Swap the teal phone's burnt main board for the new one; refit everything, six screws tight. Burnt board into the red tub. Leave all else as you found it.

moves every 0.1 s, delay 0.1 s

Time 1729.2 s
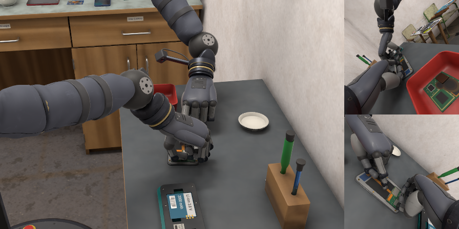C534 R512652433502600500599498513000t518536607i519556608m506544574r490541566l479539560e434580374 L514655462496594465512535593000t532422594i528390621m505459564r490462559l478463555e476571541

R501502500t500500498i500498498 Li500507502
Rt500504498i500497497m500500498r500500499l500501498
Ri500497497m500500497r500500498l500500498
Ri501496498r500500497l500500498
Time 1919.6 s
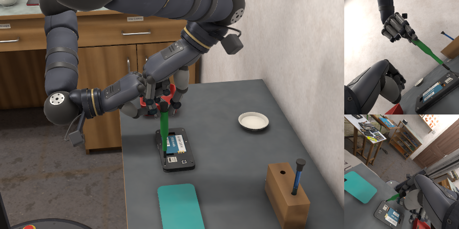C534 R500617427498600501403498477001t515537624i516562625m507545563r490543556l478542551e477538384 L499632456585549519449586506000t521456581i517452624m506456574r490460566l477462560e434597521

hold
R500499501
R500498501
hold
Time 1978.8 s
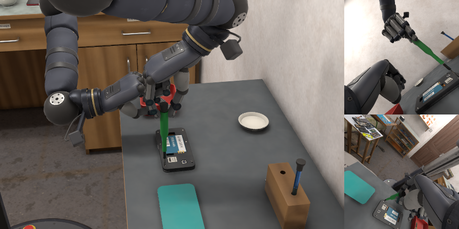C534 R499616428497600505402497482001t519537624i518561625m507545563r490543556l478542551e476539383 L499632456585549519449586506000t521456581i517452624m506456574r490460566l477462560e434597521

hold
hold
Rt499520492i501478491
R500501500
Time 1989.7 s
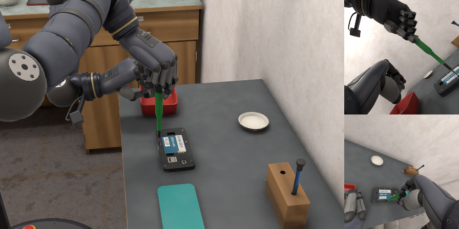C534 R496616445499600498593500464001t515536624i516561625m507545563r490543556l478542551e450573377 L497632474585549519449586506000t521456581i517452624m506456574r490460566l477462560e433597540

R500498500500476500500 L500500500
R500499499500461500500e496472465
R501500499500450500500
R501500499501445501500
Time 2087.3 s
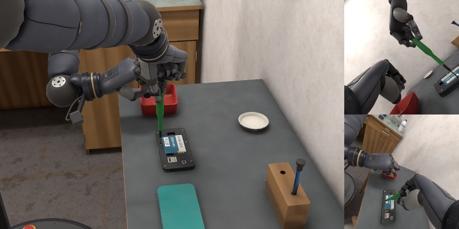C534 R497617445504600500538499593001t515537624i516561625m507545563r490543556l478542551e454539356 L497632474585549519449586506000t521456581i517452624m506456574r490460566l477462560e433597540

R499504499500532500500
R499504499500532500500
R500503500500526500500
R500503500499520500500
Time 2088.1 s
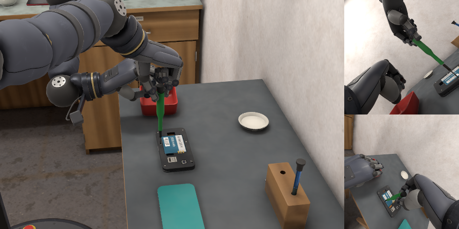C534 R496617444504600498583498556001t515537624i516561625m507545563r490543556l478542551e445555357 L497632474585549519449586506000t521456581i517452624m506456574r490460566l477462560e433597540

R499500500
R499498500
R500496500500498500500
R500496500500489500500
R499499500500478500500
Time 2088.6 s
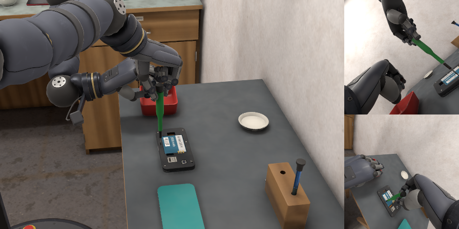C534 R496616445504600498581498559001t515537624i516561625m507545563r490543556l478542551e446553357 L497632474585549519449586506000t521456581i517452624m506456574r490460566l477462560e433597540

R499500500500471500500
R500500500501468501500e517468497
R501500500501467501500
R502499499500468500500e524467507
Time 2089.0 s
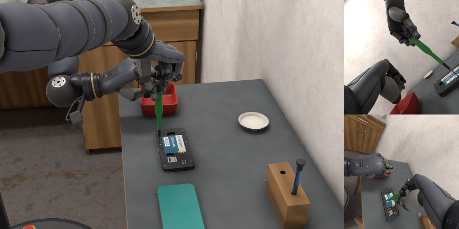C534 R496616445504600499554498584001t515537624i516561625m507545563r490543556l478542551e449545355 L497632474585549519449586506000t521456581i517452624m506456574r490460566l477462560e433597540

R502499500500469500500
R502499500500470500500
R500500501500468500500e507512510
R500500501500461500500e507524515
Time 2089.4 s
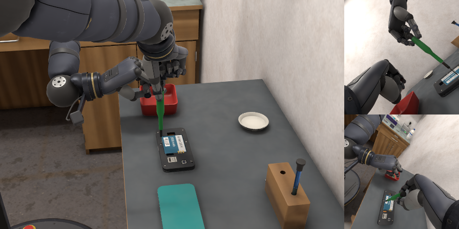C534 R497616444504600501512499599001t515537624i516561625m507545563r490543556l478542551e458535358 L497632474585549519449586506000t521456581i517452624m506456574r490460566l477462560e433597540

R499500500501453501500
R500500501501449501500
R501500502500447500500e530504538
R501500503500446500500
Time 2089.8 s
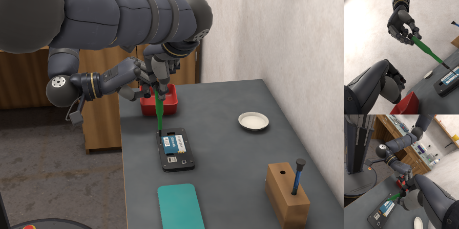C534 R497616444501600504441497581001t515537624i516561625m507545563r490543556l478542551e467543371 L497632474585549519449586506000t521456581i517452624m506456574r490460566l477462560e433597540

R501499502499446500500e529497545
R500500501499446499500
R500500501499448499500e522488541
R500500500499457500500
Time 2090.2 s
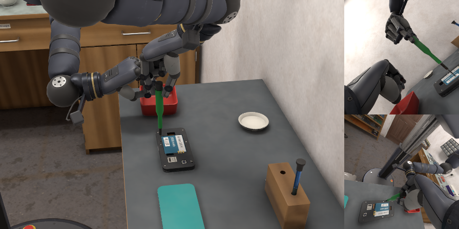C534 R497616445498600505401498515001t515537624i516561625m507545563r490543556l478542551e478541389 L497632474585549519449586506000t521456581i517452624m506456574r490460566l477462560e433597540

R501500500499468500500
R500501500499483500500
R500501499
R500502499
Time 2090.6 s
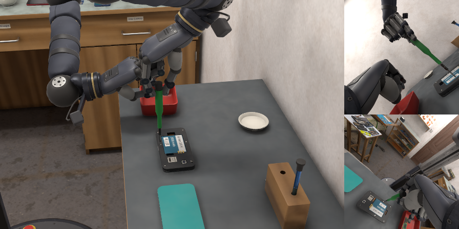C534 R497616446497600503403497477001t515537624i516561625m507545563r490543556l478542551e481540395 L497632474585549519449586506000t521456581i517452624m506456574r490460566l477462560e433597540

R500502500500500499500
hold
hold
hold
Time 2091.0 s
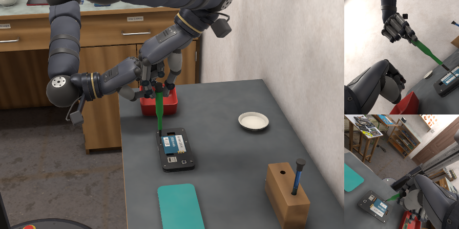C534 R497617446497600503403498476001t515537624i516561625m507545563r490543556l478542551e481540395 L497632474585549519449586506000t521456581i517452624m506456574r490460566l477462560e433597540

hold
R499500499t504519493
hold
hold
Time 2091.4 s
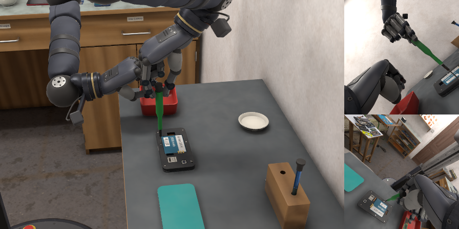C534 R497617445498600503403498476001t516537624i516561625m507545563r490543556l478542551e481540395 L497632474585549519449586506000t521456581i517452624m506456574r490460566l477462560e433597540

hold
hold
hold
hold
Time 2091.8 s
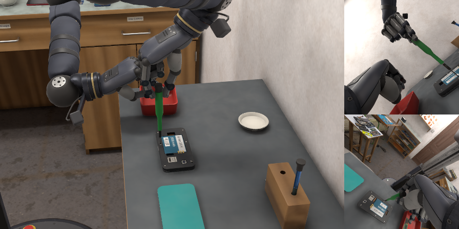C534 R497617445497600503403498476001t517537624i516561625m507545563r490543556l478542551e481540395 L497632474585549519449586506000t521456581i517452624m506456574r490460566l477462560e433597540

R499499501t501518493
R499499502
R500500502
hold
R500501500
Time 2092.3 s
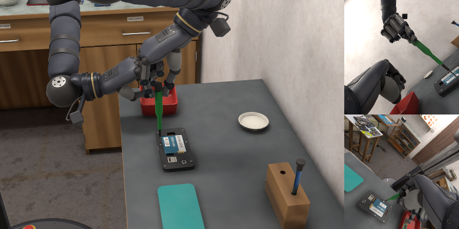C534 R497617446497600503403498476001t516537624i516561625m507545563r490543556l478542551e481540395 L497632474585549519449586506000t521456581i517452624m506456574r490460566l477462560e433597540

hold
hold
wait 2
R500499499
hold
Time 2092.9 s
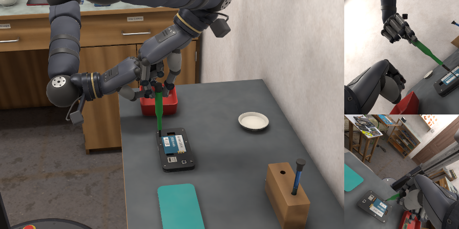C534 R497617446497600503403498476001t516537624i516561625m507545563r490543556l478542551e481540395 L497632474585549519449586506000t521456581i517452624m506456574r490460566l477462560e433597540

hold
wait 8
R500500501
hold
hold
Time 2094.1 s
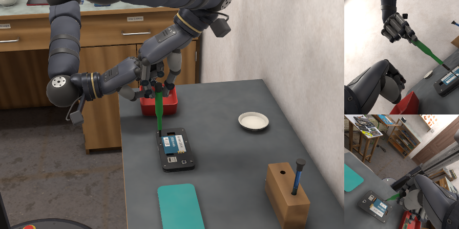C534 R497617446497600503403498476001t516537624i516561625m507545563r490543556l478542551e481540395 L497632474585549519449586506000t521456581i517452624m506456574r490460566l477462560e433597540

hold
R500502499
R500503499
hold
hold
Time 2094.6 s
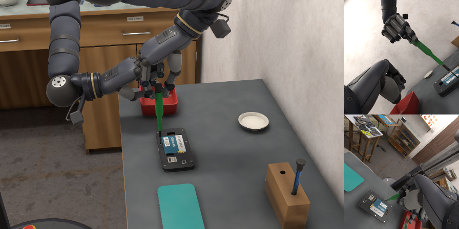C534 R497617446498600503403498476001t516537624i516561625m507545563r490543556l478542551e481541395 L497632474585549519449586506000t521456581i517452624m506456574r490460566l477462560e433597540

R500502500
R500503500e501498502
hold
R500504500500501500500
R501504500500506500500
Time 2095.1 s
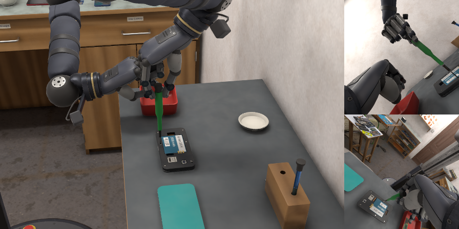C534 R497617446497600503403498477001t516537624i516561625m507545563r490543556l478542551e481540396 L497632474585549519449586506000t521456581i517452624m506456574r490460566l477462560e433597539

R502503499500513500500
R501503498500522500500
R500504498500529500500
R500504498500531500500e490504477
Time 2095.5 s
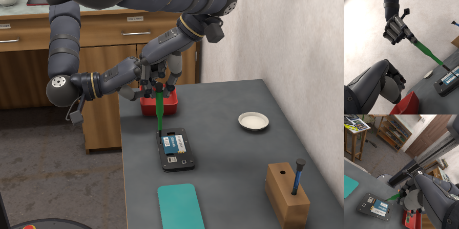C534 R497617446498600503400498506001t515537624i516561625m507545563r490543556l478542551e478542390 L497632474585549519449586506000t521456581i517452624m506456574r490460566l477462560e433597539

R500503498501531500500e490502476
R500503499501526500500
R501503499500519500500
R501503500500510500500
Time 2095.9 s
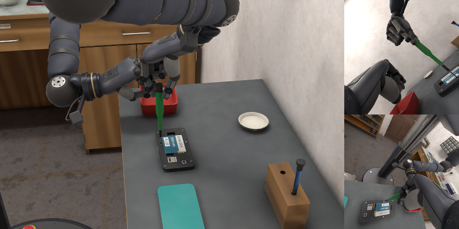C534 R497617445500600504409498541001t515537624i516561625m507545563r490543556l478542551e475542382 L497632474585549519449586506000t521456581i517452624m506456574r490460566l477462560e433597540

hold
hold
hold
R499502499
R499500499
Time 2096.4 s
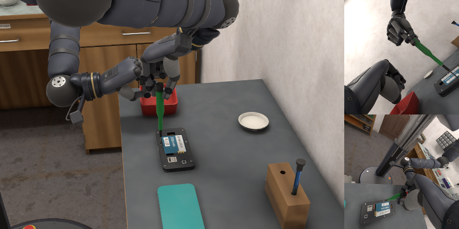C534 R497617446500600504410498544001t515537624i516561625m507545563r490543556l478542551e474542381 L497632474585549519449586506000t521456581i517452624m506456574r490460566l477462560e433597540

R500498499
R501496499
hold
R499499499501500501500
